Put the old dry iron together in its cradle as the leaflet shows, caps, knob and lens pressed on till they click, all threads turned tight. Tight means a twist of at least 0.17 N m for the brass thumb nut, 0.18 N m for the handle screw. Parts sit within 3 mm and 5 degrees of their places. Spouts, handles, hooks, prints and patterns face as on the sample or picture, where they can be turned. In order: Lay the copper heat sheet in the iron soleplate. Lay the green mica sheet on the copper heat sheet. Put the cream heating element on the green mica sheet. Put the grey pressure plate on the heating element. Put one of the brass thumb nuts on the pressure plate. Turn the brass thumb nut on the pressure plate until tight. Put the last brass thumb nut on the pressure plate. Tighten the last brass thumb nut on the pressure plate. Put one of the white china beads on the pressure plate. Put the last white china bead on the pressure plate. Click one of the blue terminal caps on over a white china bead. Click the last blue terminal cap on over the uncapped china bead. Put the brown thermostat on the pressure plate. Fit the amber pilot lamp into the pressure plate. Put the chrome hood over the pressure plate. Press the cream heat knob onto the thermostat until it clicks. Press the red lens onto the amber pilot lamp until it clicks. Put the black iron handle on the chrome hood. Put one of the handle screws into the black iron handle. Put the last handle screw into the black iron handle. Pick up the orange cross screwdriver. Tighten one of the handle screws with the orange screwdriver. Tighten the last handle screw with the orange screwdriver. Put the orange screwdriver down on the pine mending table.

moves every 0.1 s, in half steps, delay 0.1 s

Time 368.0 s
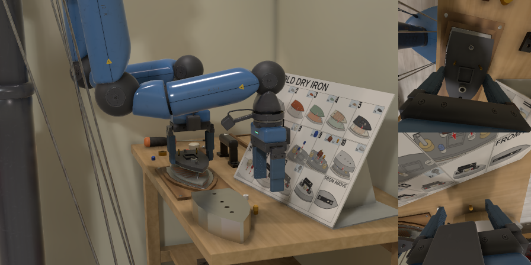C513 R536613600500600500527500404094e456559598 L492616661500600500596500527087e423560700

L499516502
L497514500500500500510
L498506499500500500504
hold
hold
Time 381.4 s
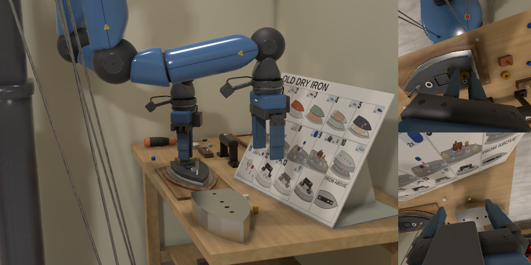C513 R536595600500600500527500404094e456542598 L488617676500600500541500591022e415542704

L499506502500600500500
L499506502500600500500
L500506503500600500500
L500506503500602500500
L500506503500602500500
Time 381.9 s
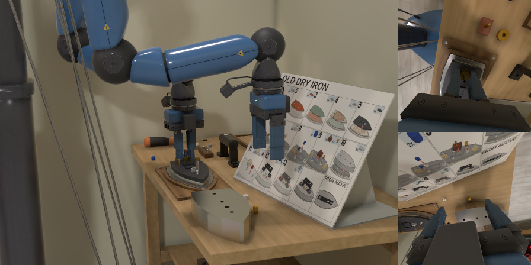C513 R536595600500600500527500404094e456542598 L488617676500600500596500529022e415542704

L500506503500600500500
L502506501500600500500
L503506502500600500500
L503506502500600500500
L503506502501600498500
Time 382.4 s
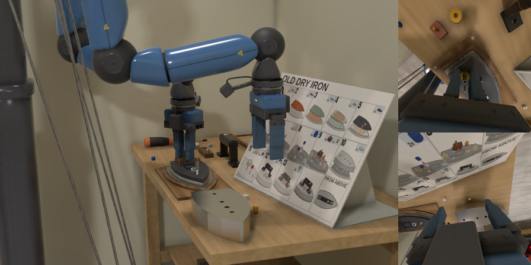C513 R536595600500600500527500404094e456542598 L488617676499600500579500439022e415542703

L503506502501602498500
L503506502500600500500
L504506501498588499500
L504506501498572499511
L504506501500542500500
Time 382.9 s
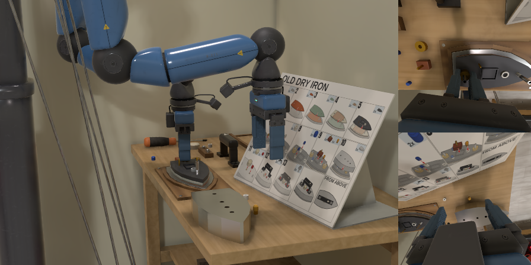C513 R536595600500600500527500404094e456542598 L488617677500600500503500400022e415542704

hold
hold
hold
hold
hold
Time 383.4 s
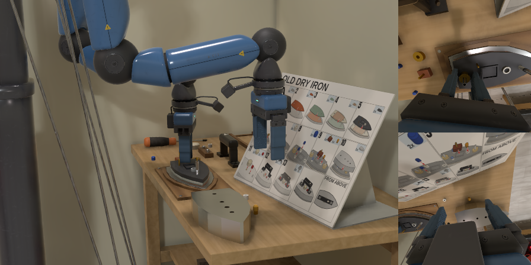C513 R536595600500600500527500404094e456542598 L489618677500600500491500400033e415542703

hold
L500500500500470500500
L500500500500436500500
L500500500500414500500
L500500500500402500500
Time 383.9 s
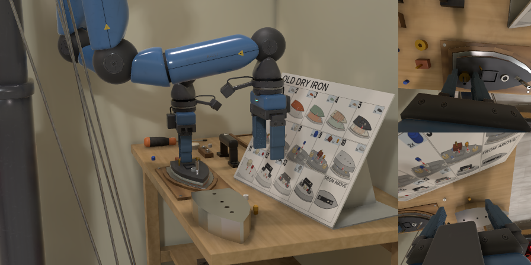C513 R536595600500600500527500404094e456542598 L488618677500600500524500403033e415542703

L500498500500398500500
L500498500500396500500
L500500500500396500500
L500500500500396500500
L498500499500396500500
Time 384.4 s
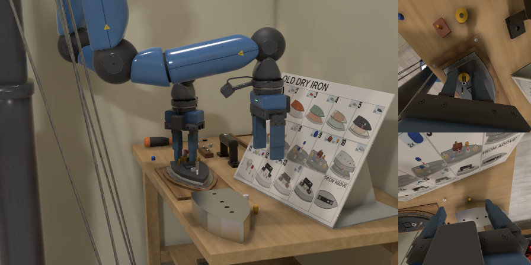C513 R536595600500600500527500404094e456542598 L488618677500600500594500466033e415542703

L498500499502396501500
L500500500502396501500
L500498500500396500500
L500498500500394500500
L500500500500396500500
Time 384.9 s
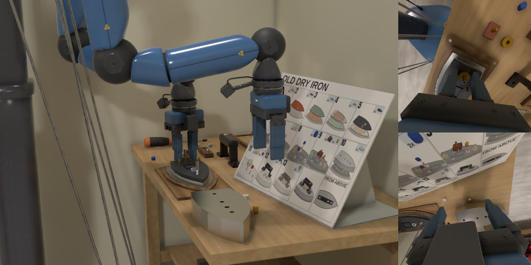C513 R536595600500600500527500404094e456542598 L488618676500600500573500568033e415542703

L500500500500396500500
L500500500500396500500
L500500500500396500500
L500500500500396500500
L500498500500396500500
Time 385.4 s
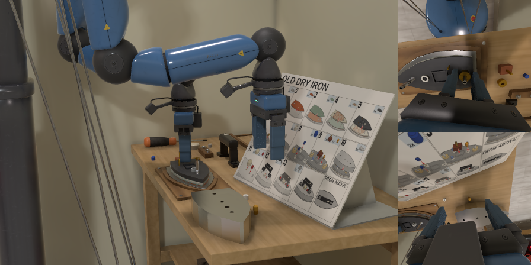C513 R536595600500600500527500404094e456542598 L488618676500600500492500600033e415542703

L500498500500396500500
L499500502500394500500
L499500502500394500500
L500500500500396500500
L500498500500396500500
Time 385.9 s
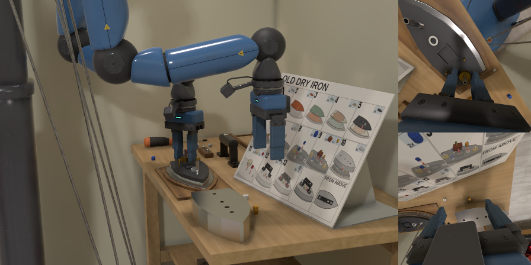C513 R536595600500600500527500404094e456542598 L488618677500600500407500538033e415542703

L500498500500396500500
L498500499500396500500
L498500499500396500500
L500500500500398500500
L500500500500408500500
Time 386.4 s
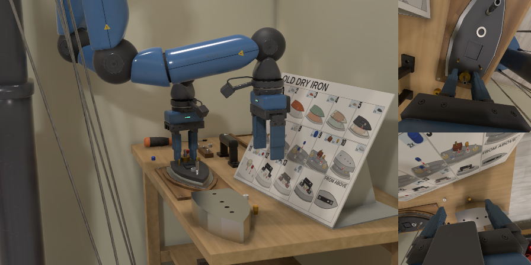C513 R536595600500600500527500404094e456542598 L488618677500600500413500451033e415542704

L500500500500426500500
L500498500500458500500
L500498500500486500500
L500500500
L500500500500500500467
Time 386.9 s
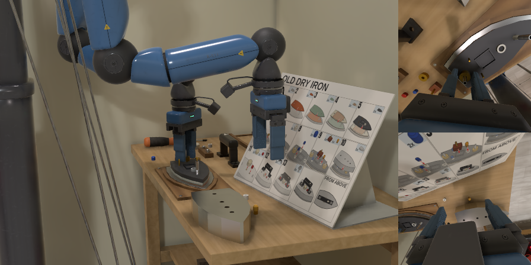C513 R536595600500600500527500404094e456542598 L488618677500600500443500418033e415542704

hold
hold
hold
hold
hold
L500500500500532500500
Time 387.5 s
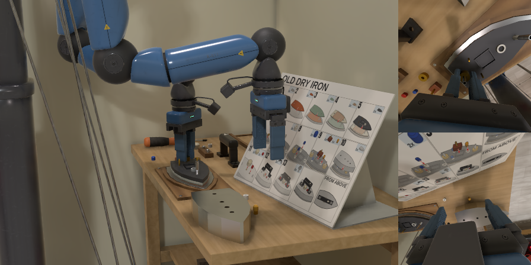C513 R536595600500600500527500404094e456542598 L488618677500600500443500418023e415542704

L500500500500564500500
L500500500500586500500
L500500500500598500500
L500500500500602500500
L500500500500604500500
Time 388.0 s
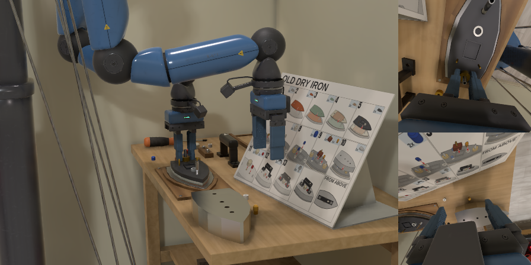C513 R536595600500600500527500404094e456542598 L488618677500600500403500475023e415542703

L500500500500606500500
L502500501500606500500
L502500501500604500500
L502500501500604500500
L502500501500604500500
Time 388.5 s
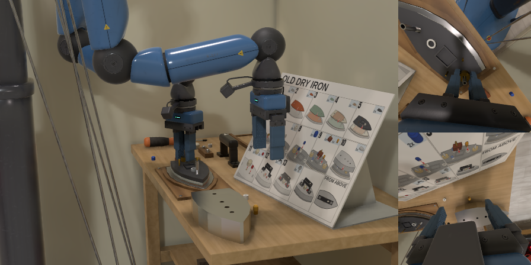C513 R536595600500600500527500404094e456542598 L488618677500600500427500568023e415542703

L502500501500604500500
L503500500500604500500
L503500500500606500500
L503500500500606500500
L503500500500604500500
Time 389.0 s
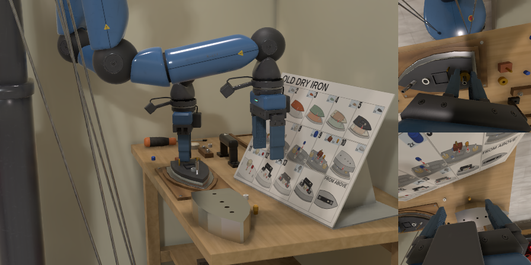C513 R536595600500600500527500404094e456542598 L488618677500600500518500598023e415542704

L501500498500604500500
L501500498498604499500
L501500498498604499500
L501500498500604500500
L501500498500606500500
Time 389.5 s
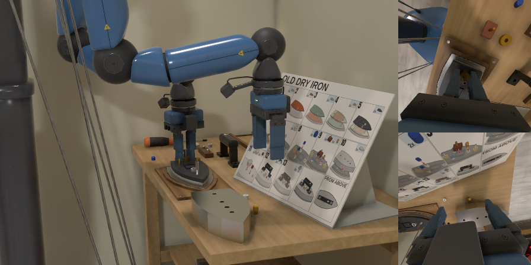C513 R536595600500600500527500404094e456542598 L488618677500600500592500538023e415542704

L501500498500606500500
L501500498500604500500
L501500498499604502500
L501500498499604502500
L501500498500604500500
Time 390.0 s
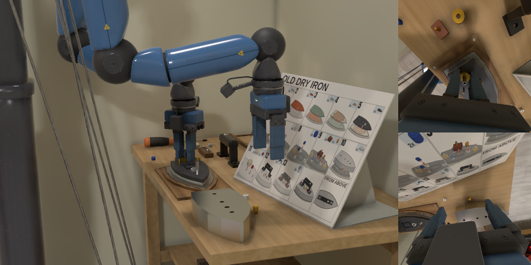C513 R536595600500600500527500404094e456542598 L488618677500600500582500443023e415542704

L501500498500606500500
L501500498500602500500
L500500500500590500500
L500500500500574500510
L500500500500544500500
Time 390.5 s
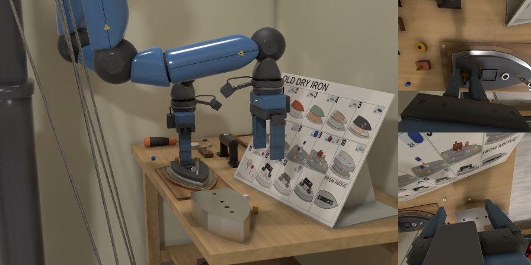C513 R536595600500600500527500404094e456542598 L488618677500600500498500400023e415542704

hold
hold
L500500500500500500500
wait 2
L498500499500468500500
L498500499500436500500
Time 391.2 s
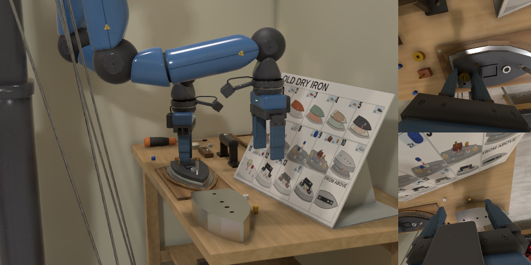C513 R536595600500600500527500404094e456542598 L489618677500600500491500400033e415542703

L500500500500414500500
L500500500500402500500
L500498500500398500500
L499498502500396500500
L499500502500396500500
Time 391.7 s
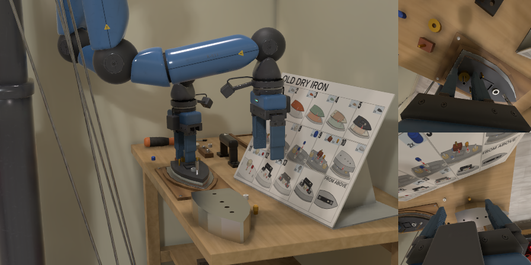C513 R536595600500600500527500404094e456542598 L488618676500600500566500425033e415542704

L500500500500394500500
L500500500500394500500
L500498500500396500500
L500498500500396500500
L500500500500396500500
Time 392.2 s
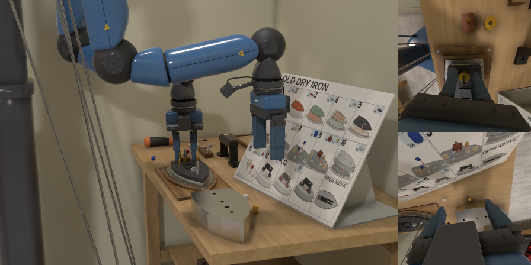C513 R536595600500600500527500404094e456542598 L488618677500600500599500515033e415542704

L500500500500396500500
L500500500500396500500
L500500500500396500500
L500498500500396500500
L498498499500396500500
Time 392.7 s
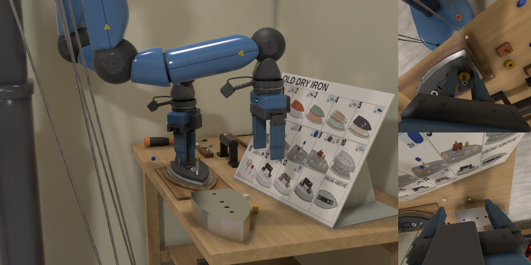C513 R536595600500600500527500404094e456542598 L488618677500600500541500591033e415542704

L498500499500396500500
L500500500500396500500
L500500500500394500500
L500500500500396500500
L500498500498396499500
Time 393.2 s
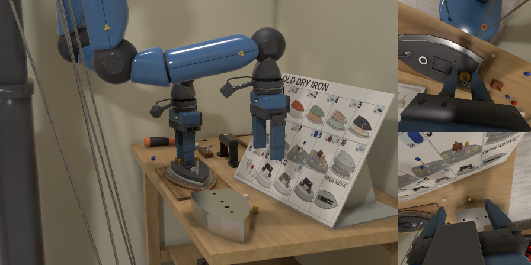C513 R536595600500600500527500404094e456542598 L488618677500600500445500583033e415542703

L500498500498396499500
L500500500500396500500
L500500500500396500500
L500500500500396500500
L500500500500396500500
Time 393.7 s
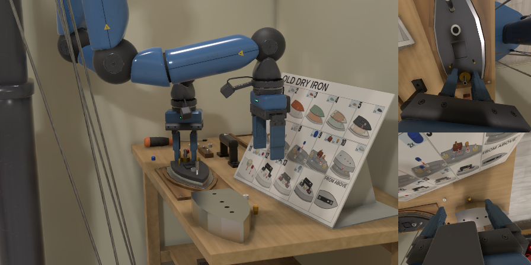C513 R536595600500600500527500404094e456542598 L488618677500600500400500499033e415542704

L500498500500398500500
L500498500500408500500
L500500500500424500500
L500500500500456500500
hold
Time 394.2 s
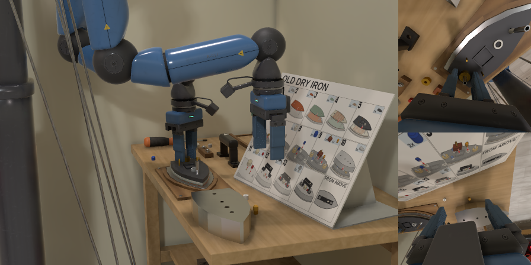C513 R536595600500600500527500404094e456542598 L489618677500600500441500419033e415542703

hold
L498500499500500500467
hold
hold
hold
hold
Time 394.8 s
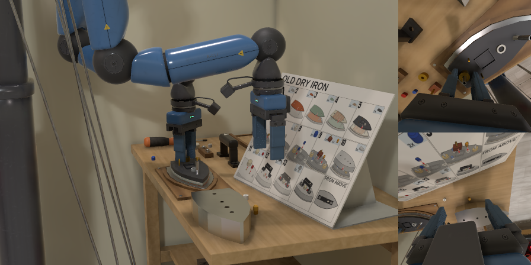C513 R536595600500600500527500404094e456542598 L488618676500600500443500418024e415542704

hold
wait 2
L500498500500532500500
L500500500500566500500
L500500500500586500500
L500500500500598500500
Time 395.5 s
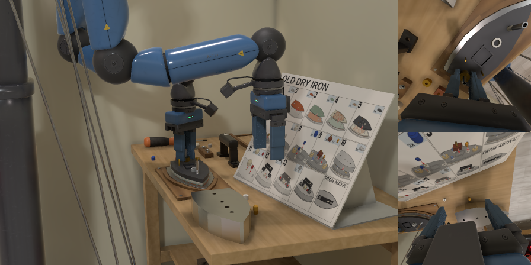C513 R536595600500600500527500404094e456542598 L488618676500600500425500434024e415542704

L500500500500602500500
L502500501500604500500
L502500501500604500500
L502500501500604500500
L502500501500604500500
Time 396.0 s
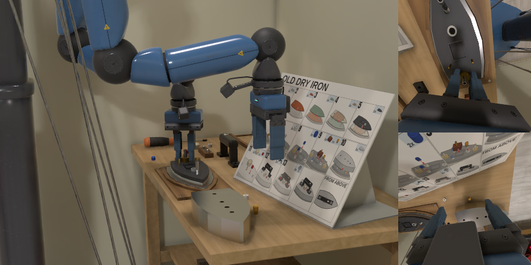C513 R536595600500600500527500404094e456542598 L488618676500600500403500525024e415542704

L502500501500604500500
L502500501500606500500
L502500501500606500500
L503500500500604500500
L503500500500604500500
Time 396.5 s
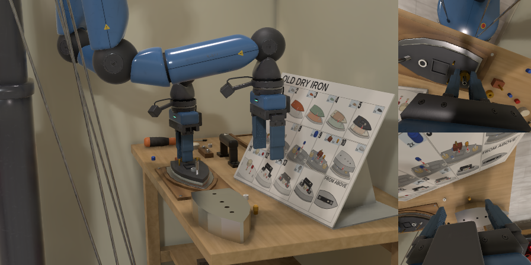C513 R536595600500600500527500404094e456542598 L488618677500600500469500595024e415542704

L503500500500604500500
L503500500500604500500
L503500500500604500500
L503500500500606500500
L501500498500606500500
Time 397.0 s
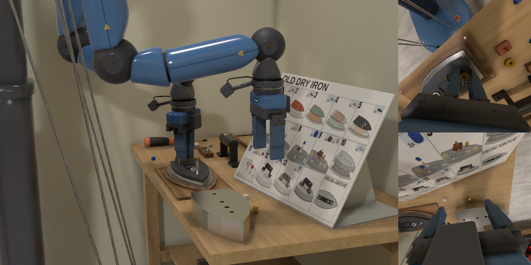C513 R536595600500600500527500404094e456542598 L488618677500600500563500578024e415542704

L501500498500604500500
L501500498500604500500
L501500498500604500500
L501500498500604500500
L501500498500606500500
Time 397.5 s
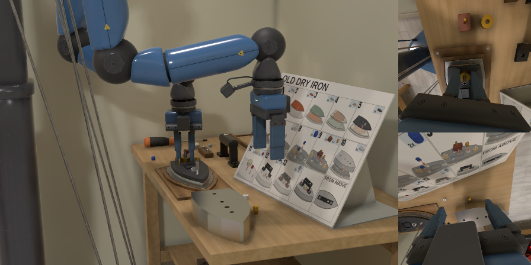C513 R536595600500600500527500404094e456542598 L488618677500600500599500489024e415542704

L501500498500606500500
L501500498500604500500
L501500498500604500500
L500500500500602500500
L498500499500592500500
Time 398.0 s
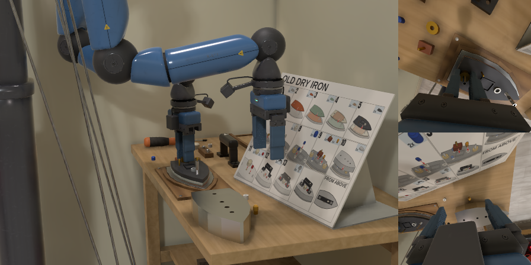C513 R536595600500600500527500404094e456542598 L488618677500600500535500407024e415542704

L500500500500574500510
L500500500500544500509
hold
hold
hold
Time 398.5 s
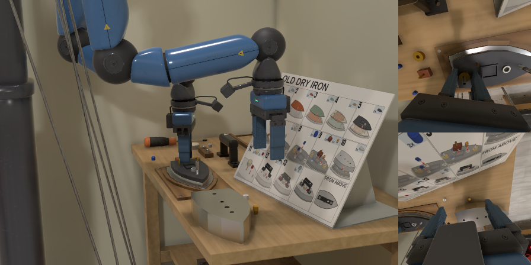C513 R536595600500600500527500404094e456542598 L488618677500600500491500400034e415542704

hold
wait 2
L498500499500468500500
L498500499500434500500
L500498500500412500500
L500498500500398500500
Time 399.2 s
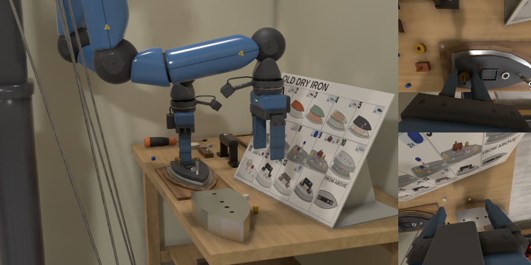C513 R536595600500600500527500404094e456542598 L488618676500600500524500403033e415542704

L500500500500392500500
L500500500500392500500
L500500500500392500500
L500498500500392500500
L500498500500392500500
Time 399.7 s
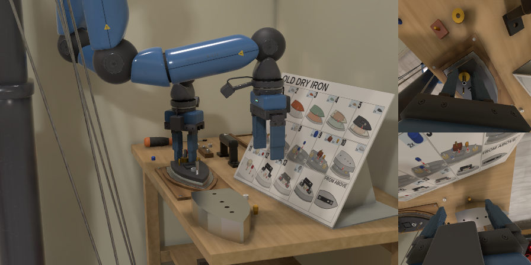C513 R536595600500600500527500404094e456542598 L488618677500600500592500461033e415542704

L500500500500392500500
L500500500500392500500
L500500500500392500500
L500500500500394500500
L500498500500392500500
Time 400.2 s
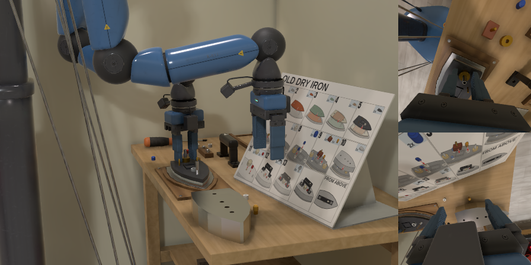C513 R536595600500600500527500404094e456542598 L488618677500600500581500559033e415542704

L500498500500392500500
L500500500500392500500
L500500500500392500500
L500500500500392500500
L500500500500392500500
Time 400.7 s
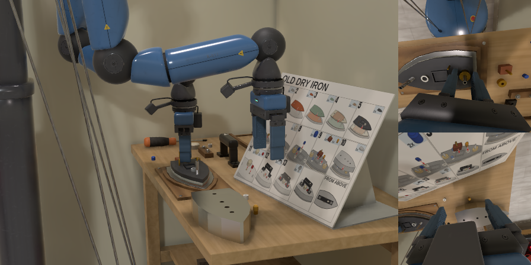C513 R536595600500600500527500404094e456542598 L489618677500600500491500600033e415542703

L497498500500394500500
L497498500500392500500
L500500500500394500500
L500500500500406500500
L500500500500424500500
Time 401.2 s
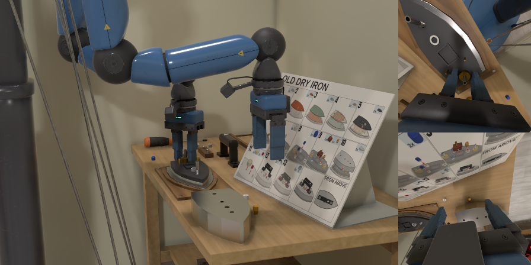C513 R536595600500600500527500404094e456542598 L488618677500600500410499544033e415542703

L500500500500456500500
hold
L500498500501498498500
L500498500501500498467
hold
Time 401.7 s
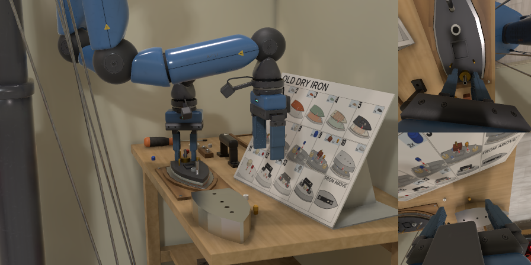C513 R536595600500600500527500404094e456542598 L488618677500600500400500509033e415542704

L500500500
hold
hold
hold
hold
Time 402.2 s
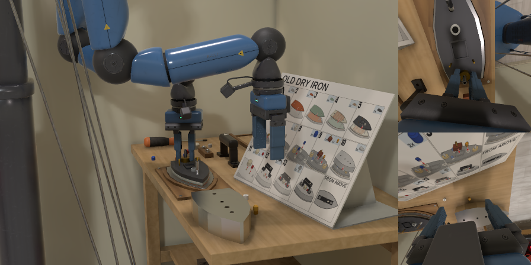C513 R536595600500600500527500404094e456542598 L488618677500600500400500509024e415542704

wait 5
L502500501498532499500
L502500501500568500500
L502500501500590500500
L502500501500602500500
L502500501500608500500
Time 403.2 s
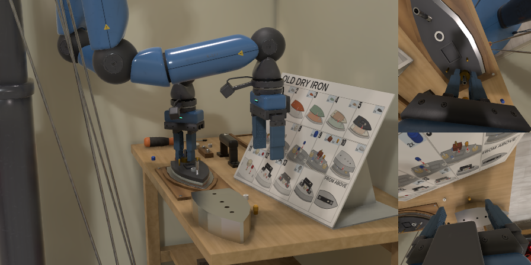C513 R536595600500600500527500404094e456542598 L488618677500600500413500550024e415542703

L502500501500610500500
L502500501500610500500
L502500501500612500500
L502500501500612500500
L502500501500610500500
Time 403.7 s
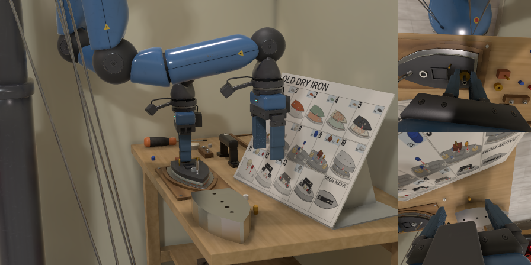C513 R536595600500600500527500404094e456542598 L488618677500600500499500600024e415542703

L502500501500610500500
L502500501500610500500
L502500501500610500500
L502500501500610500500
L502500501500610500500
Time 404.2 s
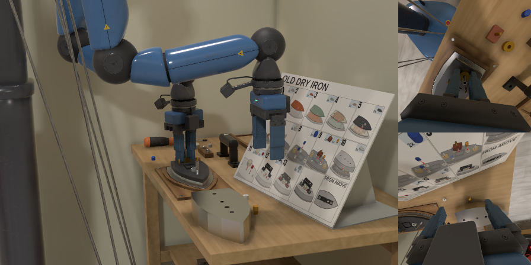C513 R536595600500600500527500404094e456542598 L488618677500600500586500551024e415542704

L502500501500610500500
L502500501500610500500
L502500501500608500500
L502500501500598500500
L502500501500580500500
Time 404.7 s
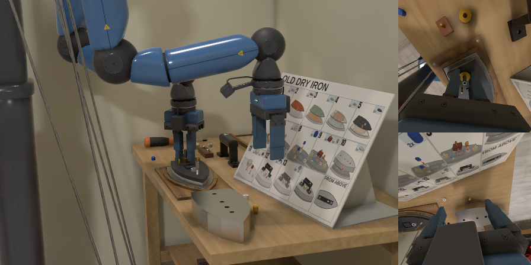C513 R536595600500600500527500404094e456542598 L488618677500600500588500452024e415542704

L502500501500546500500
L502500501500516500500
hold
hold
L500500500500504500510
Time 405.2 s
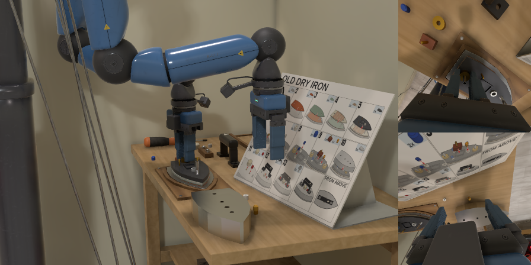C513 R536595600500600500527500404094e456542598 L488618677500600500565500424024e415542703

L500500500500502500509
hold
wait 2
L500500500
hold
hold
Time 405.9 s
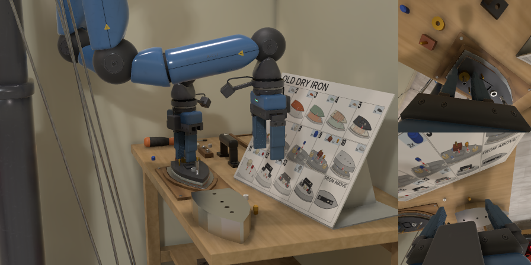C513 R536595600500600500527500404094e456542598 L489618677500600500564500423033e415542703

L500488500
L500472503
L502452511500496500500
L506440525500490500504
L514458551500486500500
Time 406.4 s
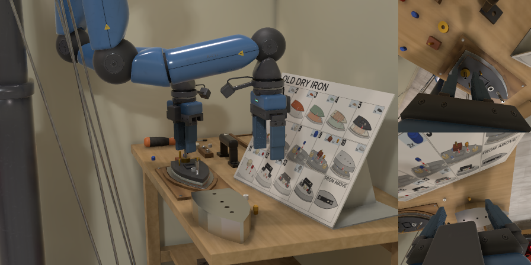C513 R536595600500600500527500404094e456542598 L489610679500600499566499425033e414542704

L519488577502484501500
L523516590502482501500
L523536590500482500500
L520548580501484498500
L515550564503488500500
